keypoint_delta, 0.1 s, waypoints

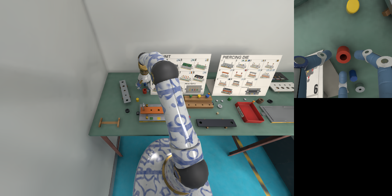R -17 634 593, 0 100 0, -61 1 79, 52, tips 0 -34 147, 29 17 146, -29 17 147. Base. Camera 688, 0 79 61, 100 0 0

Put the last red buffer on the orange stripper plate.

R500519501493500509507500490t500507498i493496498m508495497 B500500500
